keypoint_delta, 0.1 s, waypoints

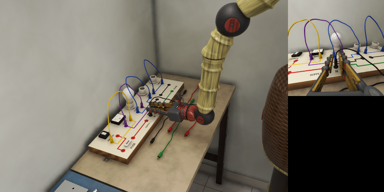R -36 796 1096, -80 20 56, 58 0 82, 19. Base. Camera 878, -5 55 83, 100 9 0

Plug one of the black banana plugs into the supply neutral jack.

R500501499507499511493499491 B500500500
